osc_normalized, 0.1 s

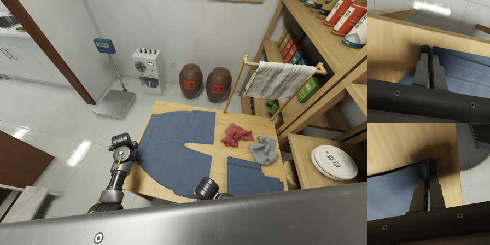R 207 -105 814, 1 0 -100, -95 32 -1, 6. L 451 256 817, 0 0 -100, 95 -33 0, 5. Base. Head -6 54. Camera 122 -8 1601, 58 -6 -81, -10 -100 0

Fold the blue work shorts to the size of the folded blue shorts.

[0.008, -0.006, 0.028, -0.006, -0.010, 0.000, 0.92, 0.000, -0.001, 0.015, 0.000, 0.000, 0.000, 0.93, 0.000, 0.000, 0.000, 0.000, 0.000]
